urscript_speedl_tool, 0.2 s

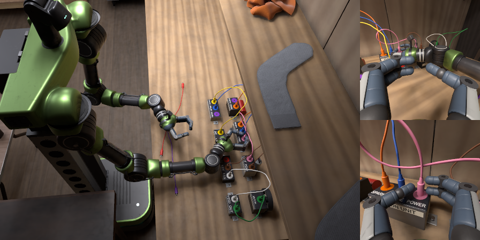R 319 1200 732, 92 0 39, 39 -10 -91, 19, tips 0 -18 129, 12 18 131, -12 18 131. L 48 1147 725, 90 2 -44, -44 6 -90, 21, tips 0 19 129, 12 -18 131, -12 -19 131. Base. Camera 1284, 0 82 57, 100 0 0

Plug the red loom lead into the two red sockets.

speedl(in_tool([0.030, 0.003, -0.033, 0.00, 0.00, 0.00]), a=5) # right
rq_move(217) # right
set_thumb([0.000, 0.000, 0.000]) # right
set_index([0.000, 0.000, 0.000]) # right
set_middle([0.000, 0.000, 0.000]) # right
speedl(in_tool([0.000, 0.000, 0.000, 0.00, 0.00, 0.00]), a=5) # left
rq_move(213) # left
set_thumb([0.000, 0.000, 0.000]) # left
set_index([0.000, 0.000, 0.000]) # left
set_middle([0.000, 0.000, 0.000]) # left
set_base([0.000, 0.000, 0.00])
